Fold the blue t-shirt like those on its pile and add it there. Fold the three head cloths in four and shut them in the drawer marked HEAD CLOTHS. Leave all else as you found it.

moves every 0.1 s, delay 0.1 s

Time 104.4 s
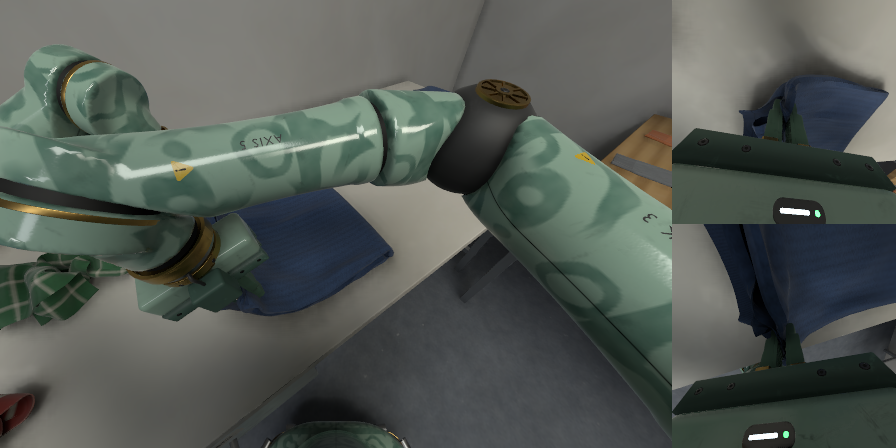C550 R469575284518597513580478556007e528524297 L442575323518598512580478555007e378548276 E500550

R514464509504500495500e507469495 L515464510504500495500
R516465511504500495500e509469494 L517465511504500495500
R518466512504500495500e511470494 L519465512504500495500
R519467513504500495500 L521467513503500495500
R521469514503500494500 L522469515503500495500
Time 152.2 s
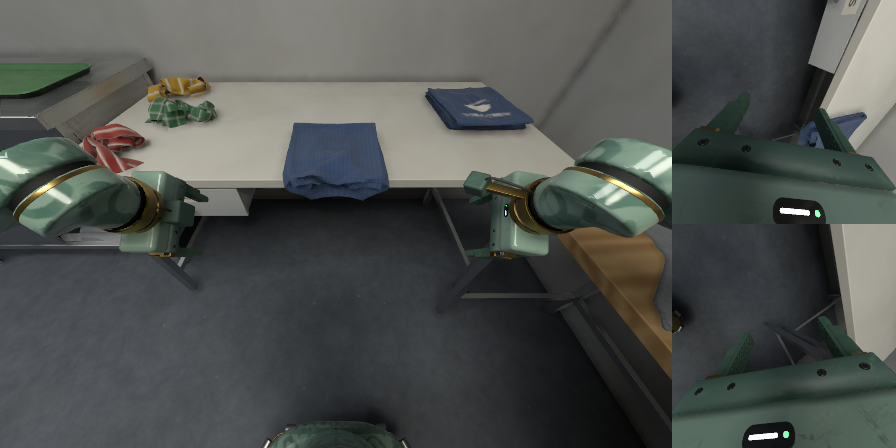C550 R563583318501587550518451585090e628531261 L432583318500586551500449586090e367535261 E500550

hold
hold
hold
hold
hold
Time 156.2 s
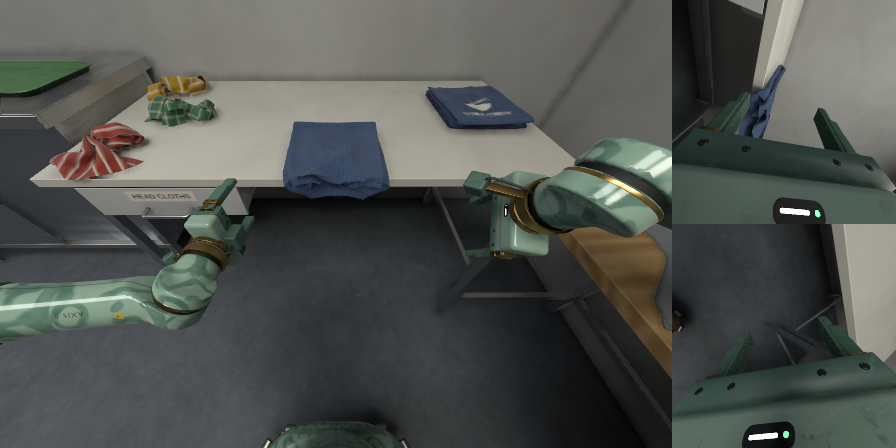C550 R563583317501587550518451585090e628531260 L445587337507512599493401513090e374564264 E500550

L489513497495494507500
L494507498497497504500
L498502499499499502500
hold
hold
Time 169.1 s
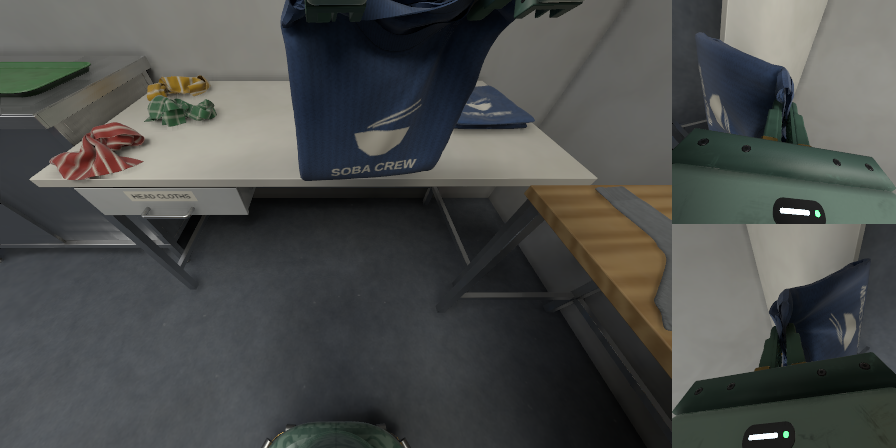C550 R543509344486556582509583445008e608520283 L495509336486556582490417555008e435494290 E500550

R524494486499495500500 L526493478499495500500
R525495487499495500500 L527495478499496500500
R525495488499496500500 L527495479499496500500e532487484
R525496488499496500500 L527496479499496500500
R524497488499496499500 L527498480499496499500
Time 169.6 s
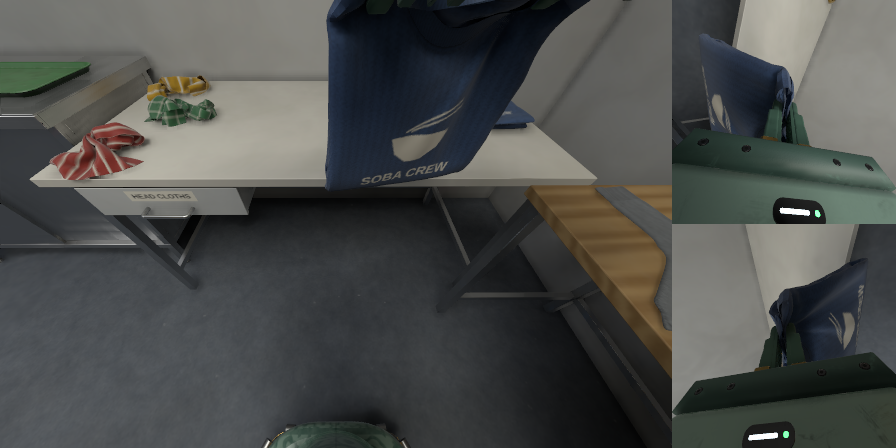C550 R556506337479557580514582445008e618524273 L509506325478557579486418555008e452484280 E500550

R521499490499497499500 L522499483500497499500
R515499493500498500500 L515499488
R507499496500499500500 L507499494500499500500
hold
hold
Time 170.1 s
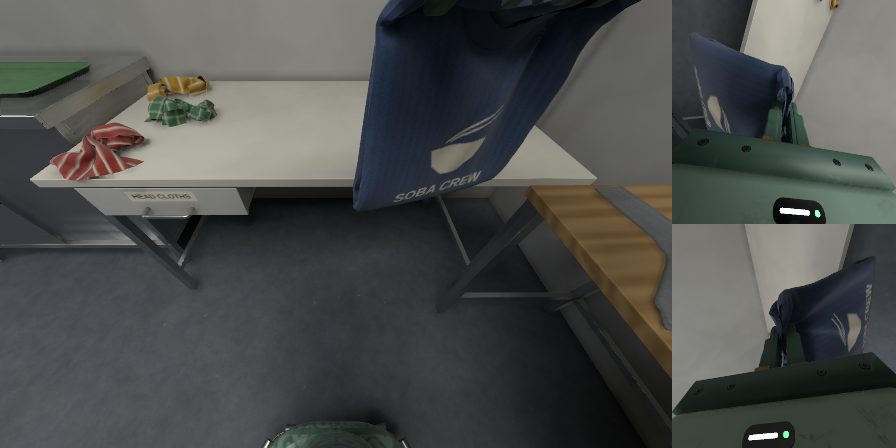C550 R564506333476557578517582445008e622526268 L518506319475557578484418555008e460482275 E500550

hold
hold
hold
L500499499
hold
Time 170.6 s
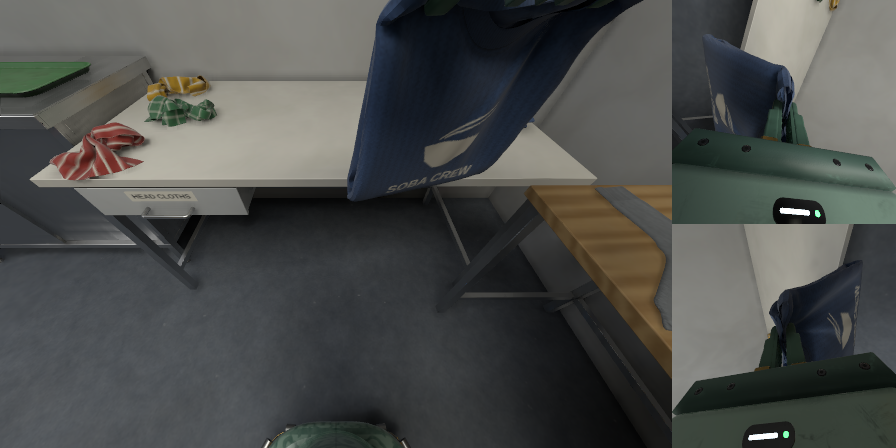C550 R564506333476558578517582445008e622526268 L518506319475557578484418555008e460482275 E500550

hold
hold
hold
hold
hold
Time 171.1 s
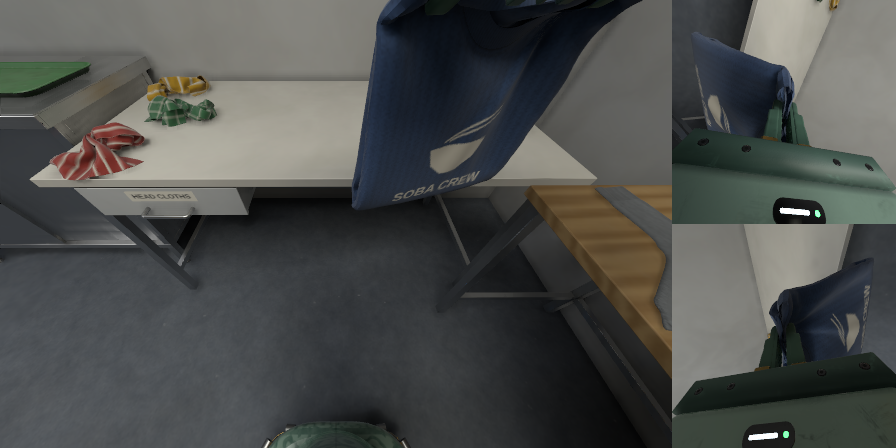C550 R564506333476558578517582445008e622526268 L518506319475557578484418555008e460482275 E500550

hold
hold
hold
hold
hold
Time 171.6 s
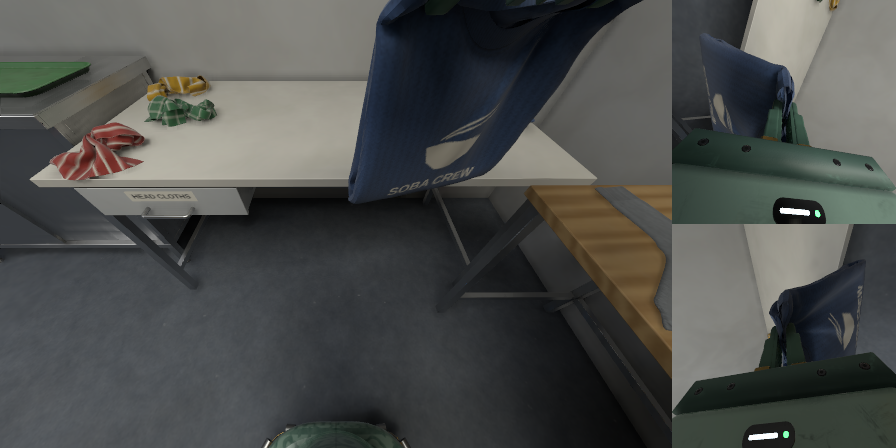C550 R564506333476558578517582445008e622526268 L518506319475557578484418555008e460482275 E500550

hold
hold
hold
hold
hold
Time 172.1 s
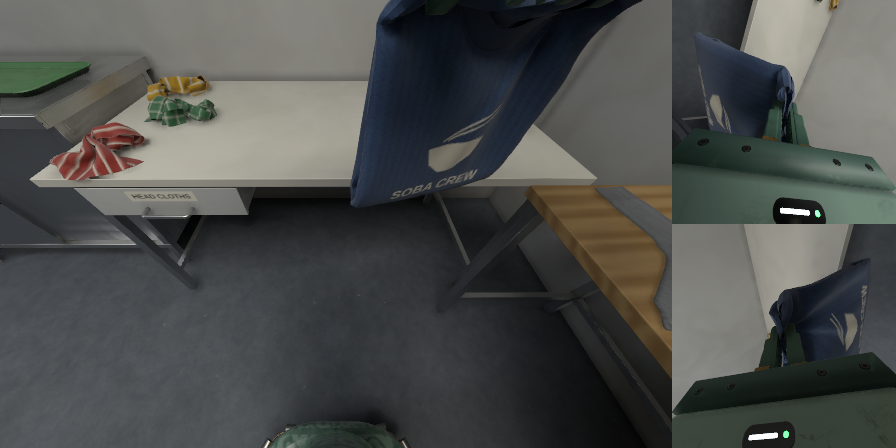C550 R564506333476558578517582445008e622526268 L518506319475557578484418555008e460482275 E500550

hold
B502499499
B504499499
B505499499
B505498499
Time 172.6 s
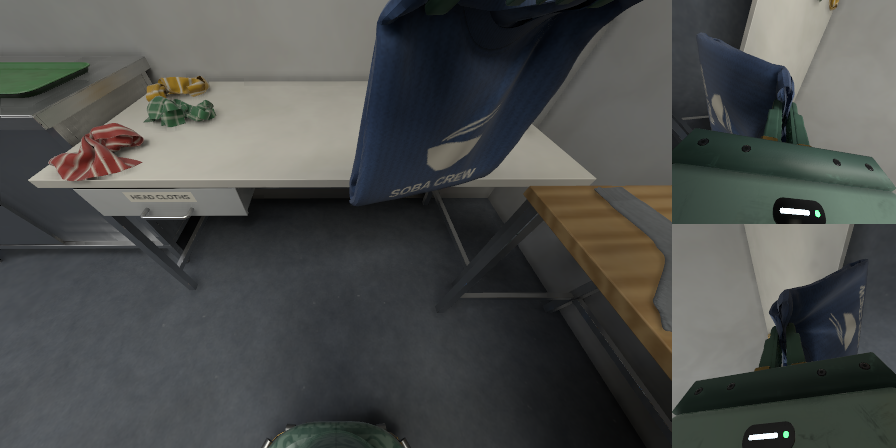C550 R564506333476558578517582445008e622526268 L518506319475557578484418555008e460482275 E500550

B506497498
B508497498
B509497498
B510497497
B510497497
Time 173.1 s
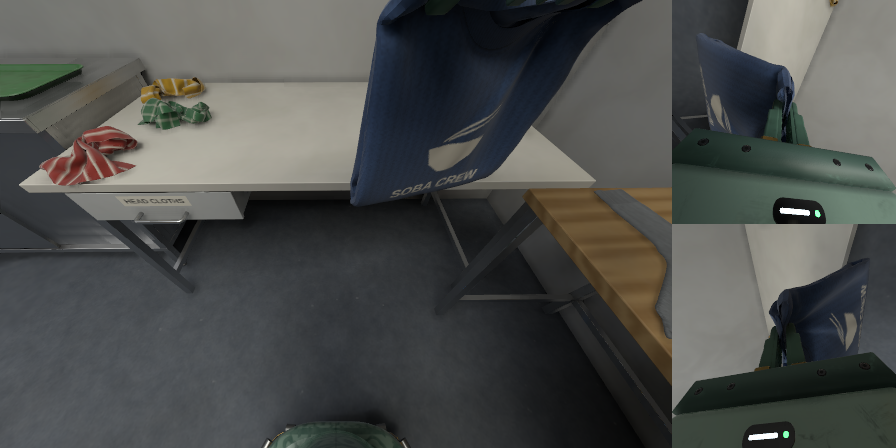C550 R564506333476558578517582445008e623526268 L518506319475557578484418555008e460482276 E500550

B511497497
B513496497
B514495496
B515495496
B515495496
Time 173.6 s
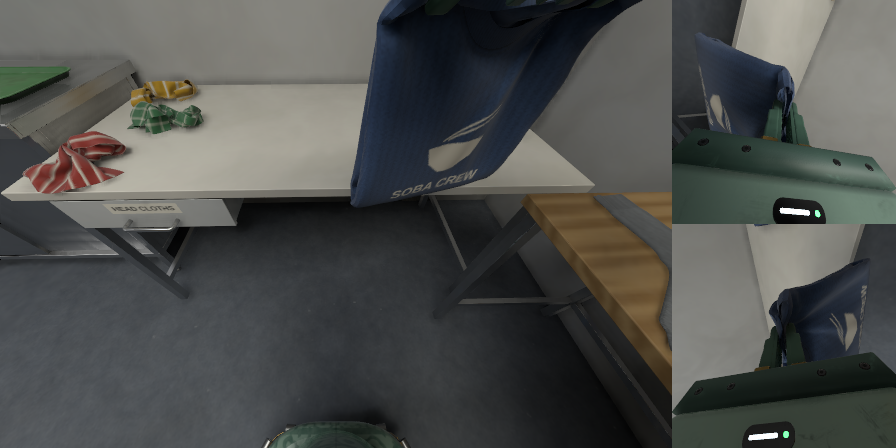C550 R564506333476558578517582445008e623526268 L518506319475557578484418555008e460482276 E500550

B516495496
B517495496
B518494495
B519493495
B520493495
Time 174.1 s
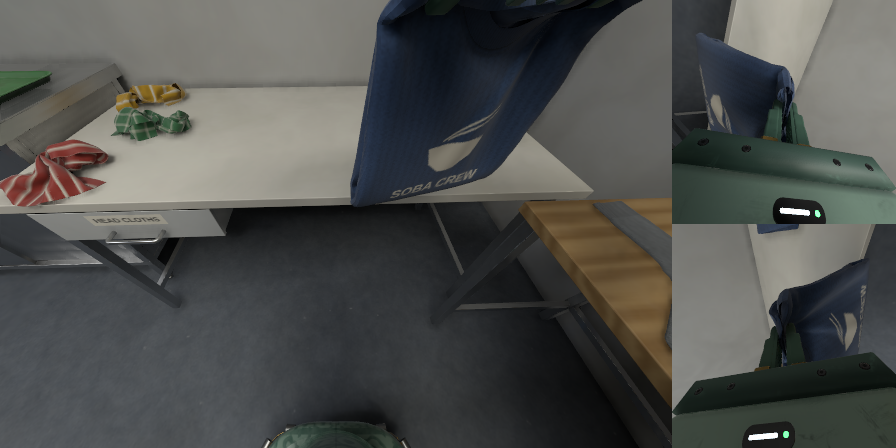C550 R564506333476558578517582445008e623526268 L518506319475557578484418555008e461482276 E500550

B520494495
B521494494
B521493494
B522492494
B523492494
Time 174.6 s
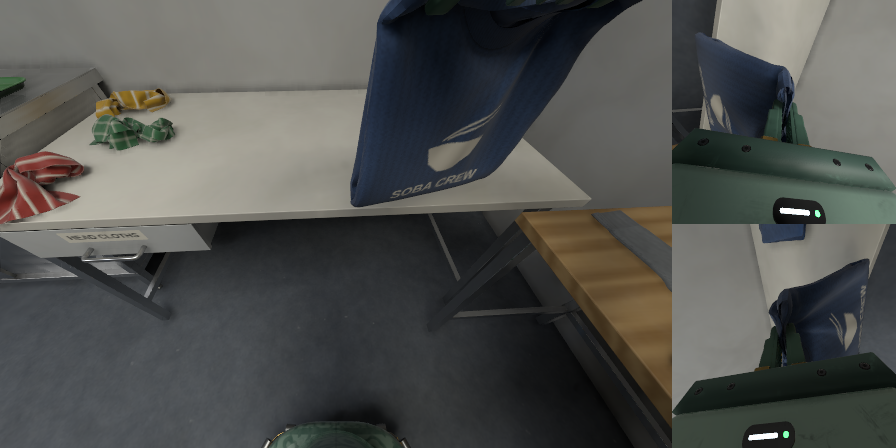C550 R564506333476558578517582445008e623526269 L518506319475557578484418555008e461482276 E500550

B523493494
B524493494
B524492494
B525491493
B525491493
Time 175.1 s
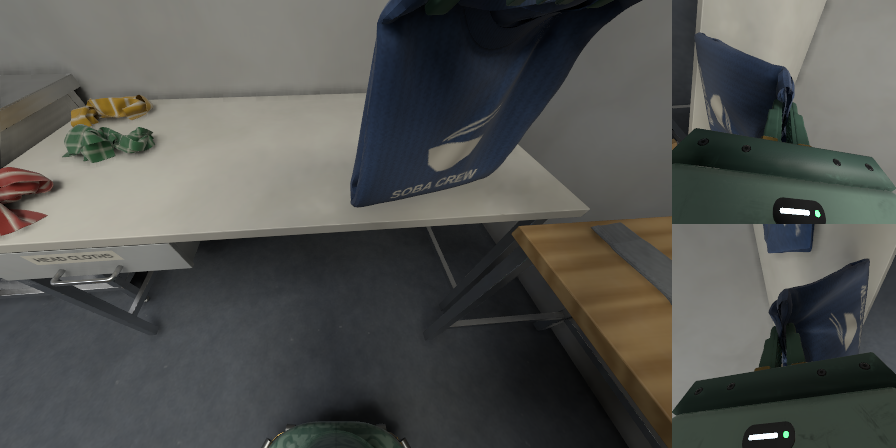C550 R564506333476558578517582445008e623526269 L518506319475557578484418555008e461482277 E500550

B525492493
B525492494
B526492494
B526491493
B526491493
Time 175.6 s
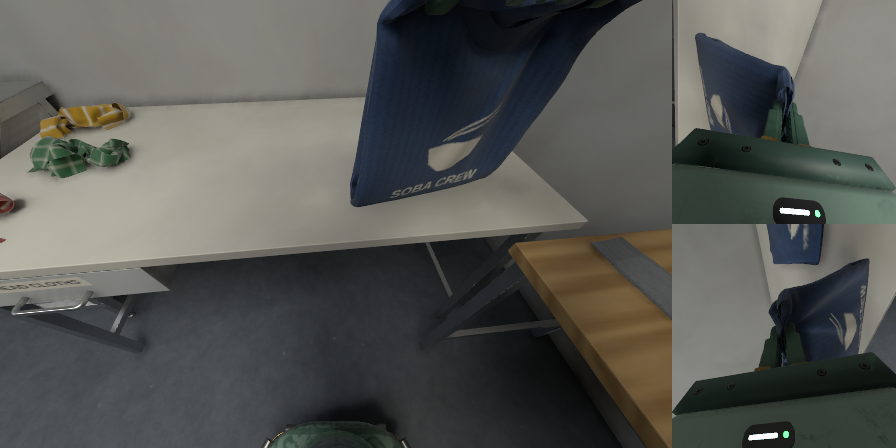C550 R564506333476558578517582445008e623526269 L518506319475557578484418555008e461482277 E500550

B527491493
B527492493
B526492493
B526491493
B526491493
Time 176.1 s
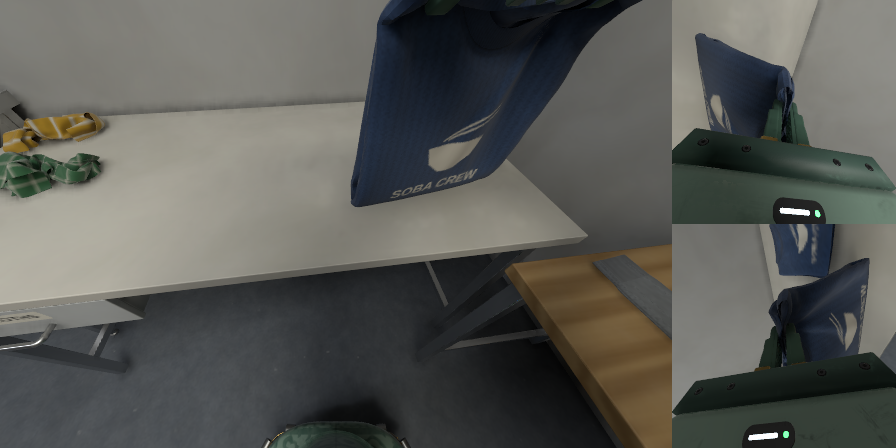C550 R564506333476558578517582445008e623526269 L518506319475557578483418555008e461482276 E500550

B526491493
B526492493
B526492493
B526491493
B525491494
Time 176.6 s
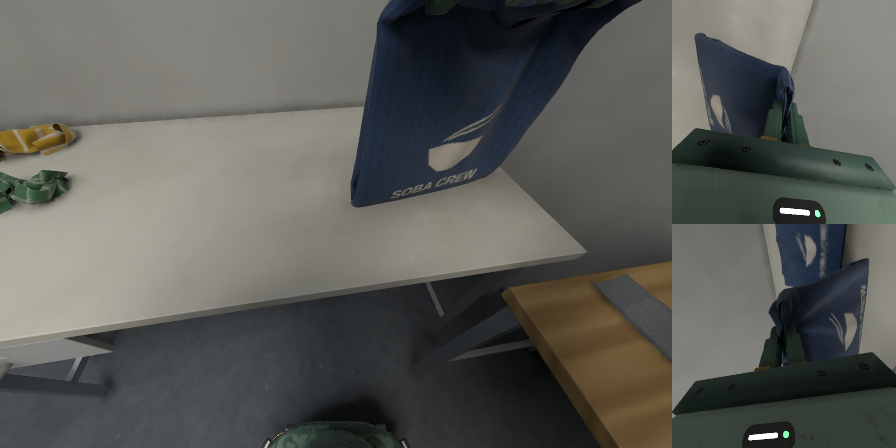C550 R564506333476558578517582445008e623526269 L518506319475557578483418555008e461482277 E500550

B525492494
B525492493
B524492493
B523492494
R500499499 B523493494
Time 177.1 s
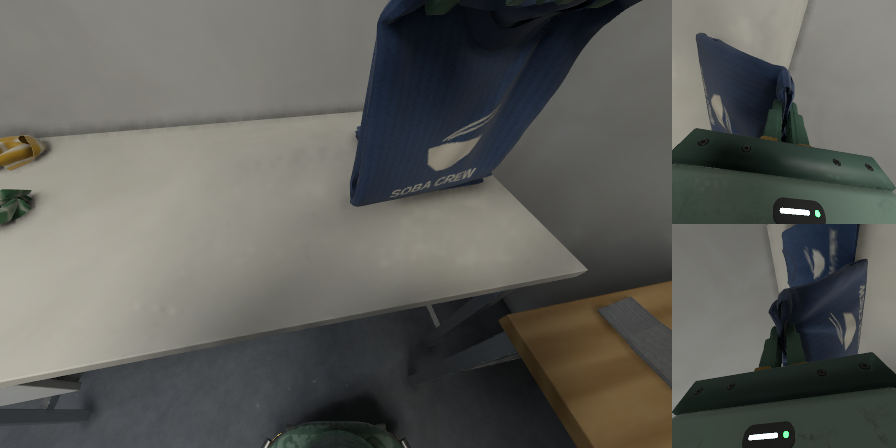C550 R564506333476558578517582445008e623526268 L518506319475557578483418555008e461482276 E500550

B523493494
B522493494
B521493495
B521493495
B520493495
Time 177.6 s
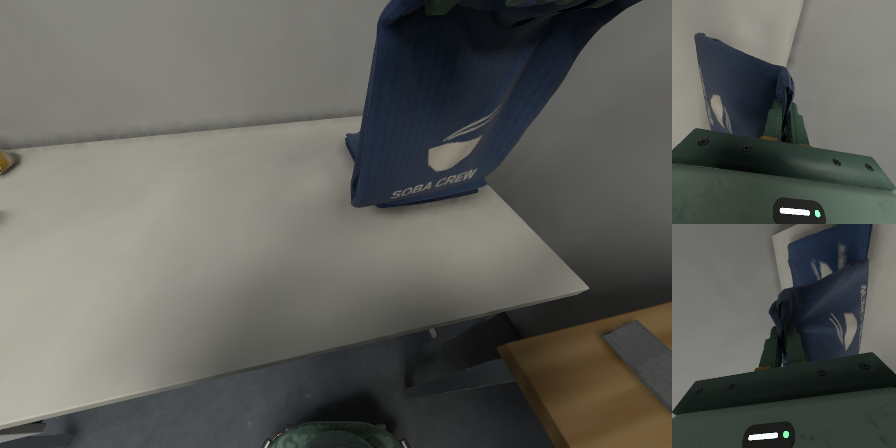C550 R564506333476558578517582445008e623526269 L518506319475557578483418555008e461482276 E500550

B519494495
B519494495
B518494495
B517494495
B516495496
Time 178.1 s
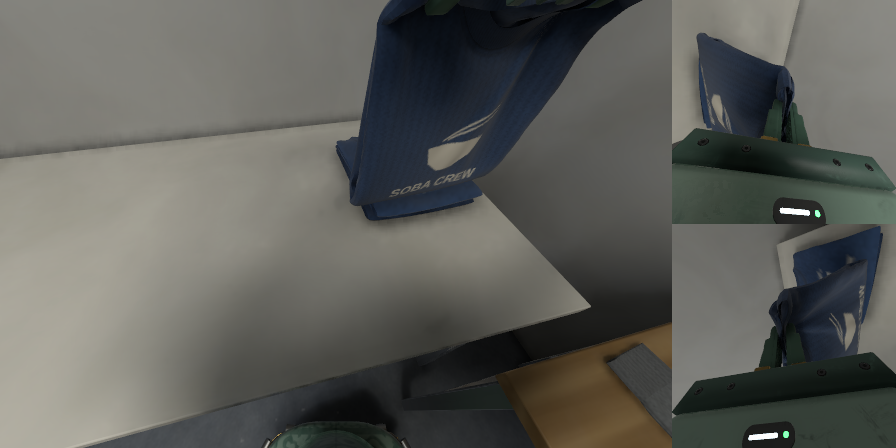C550 R564506333476558578517582445008e623526268 L518506319475557578483418555008e461482276 E500550

B515495496
B514495496
B514496496
B513496497
B511496497
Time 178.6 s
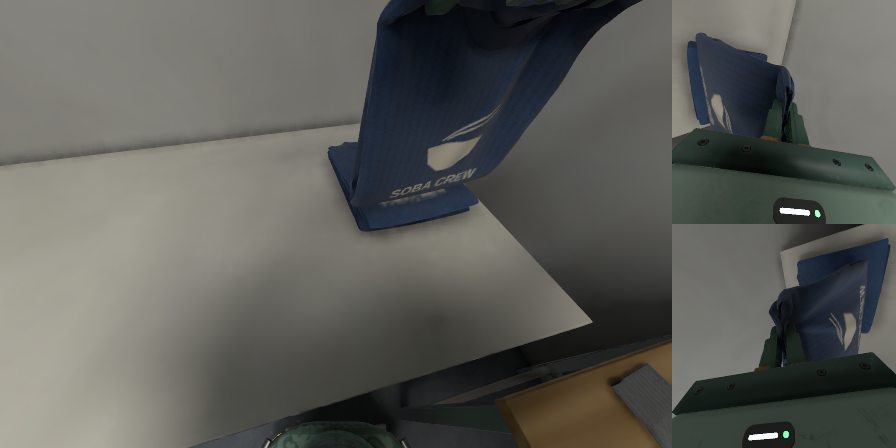C550 R564506333476558578517582445008e622526268 L518506319475557578483418555008e460482276 E500550

B510497497
B509497498
B509497498
B508498498
B506498498
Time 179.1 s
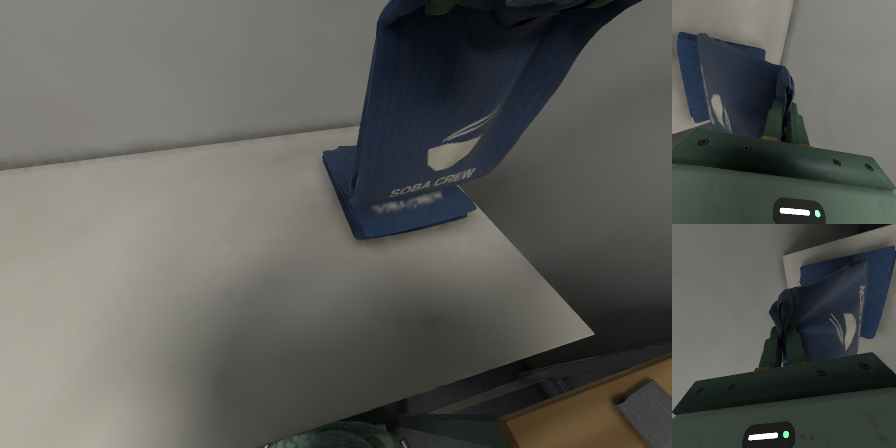C550 R564506333476558578517582445008e622526268 L518506319475557578483418555008e460482275 E500550

B505498499
B504498499
B503499499
hold
hold
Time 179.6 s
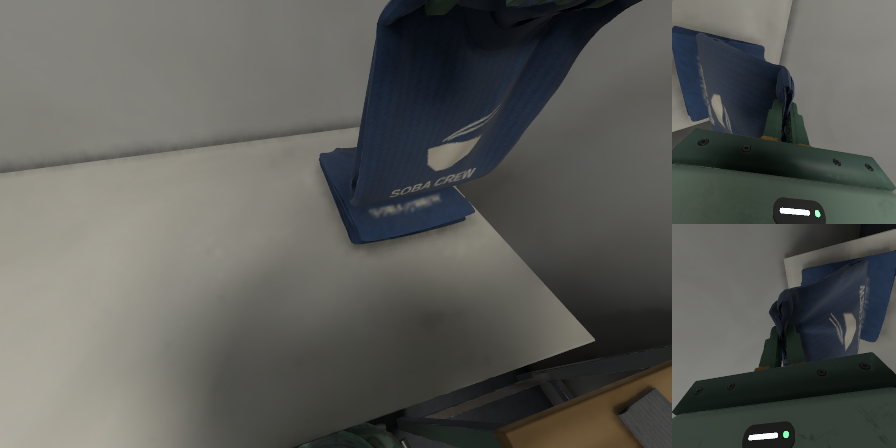C550 R564506333476558578517582445008e622526268 L518506319475557578483418555008e460482275 E500550

hold
hold
hold
hold
hold
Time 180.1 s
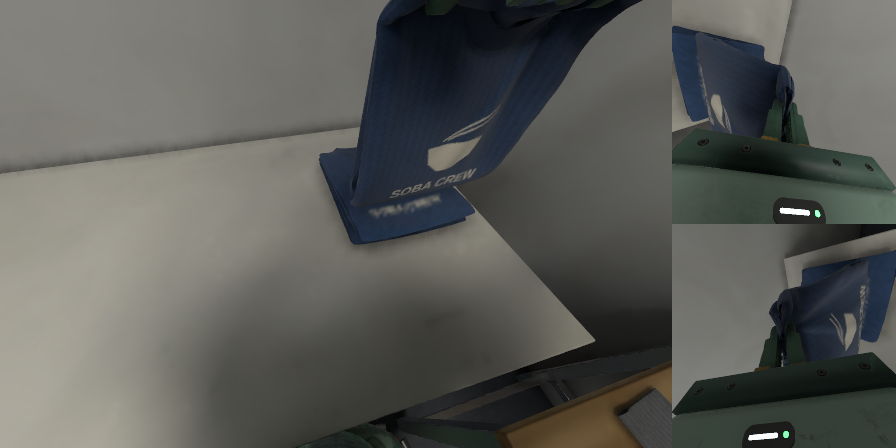C550 R564506333476558578517582445008e622526268 L518506319475557578483418555008e460482275 E500550

hold
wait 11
R500504498 L500504498
R501510497 L501510498
R502516497 L502517498
R503520497 L502521498500501500500
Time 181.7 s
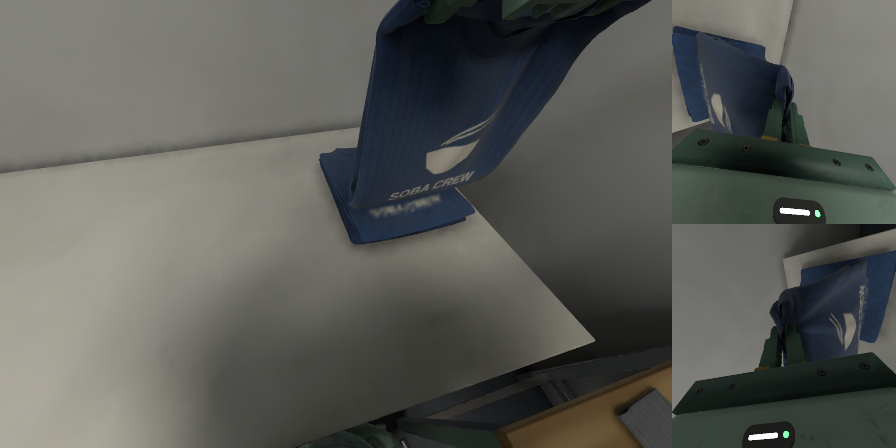C550 R564509333477558578517582445008e624528266 L518509319475557578483418555008e460483276 E500550

R503523498 L501523498
R501523500 L500523500499501499500
R499521505 L499522505
R497519511499500500500 L497519511e497514515
R495516515 L495516515499500500500
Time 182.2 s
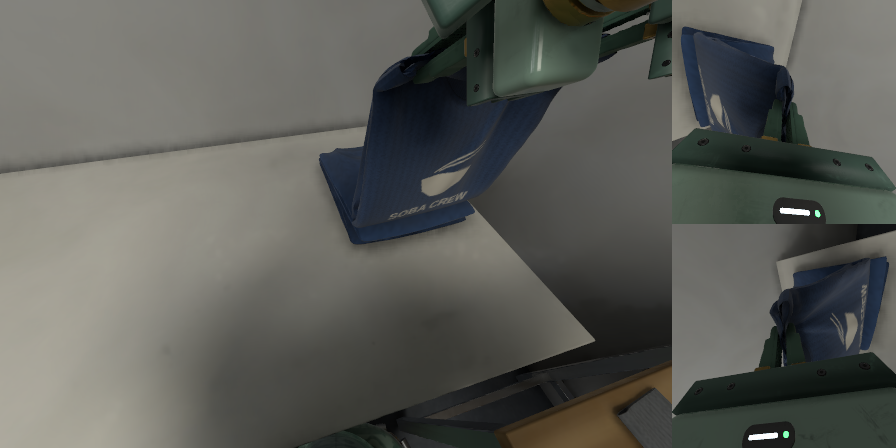C550 R565521334476558578517582445008e626534263 L519521320477558578484418555008e459488281 E500550

R494514518499500500500 L494514518
R493514518 L493514518499500499500
R494514518499500499500 L494514518
R494512518 L494512519499500500500
R494512519499500500500 L494511519499500500500
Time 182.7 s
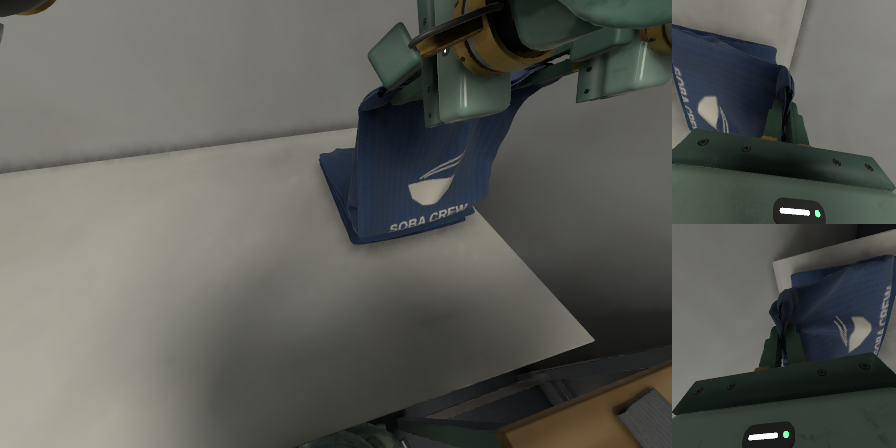C550 R562529344477559577518581443008e623538269 L516529330477559577483419556008e456496289 E500550

R493511519499500500500 L494511519
R493511519499501500500 L493511519499500499500
R494511519499501500500 L493511520498500499500e492521513
R494511519499500499500 L493511520
R494512519499500499500 L494512519499500500500
